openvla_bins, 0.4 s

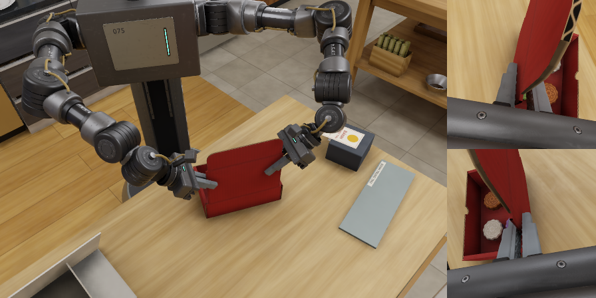R -33 89 987, 74 24 63, 31 71 -63, 5. L 121 51 1016, -72 61 34, -30 -71 63, 14. Base. Camera 938, -3 -69 -73

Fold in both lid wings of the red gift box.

128 128 128 128 128 128 1 128 128 128 128 128 128 0 128 128 128
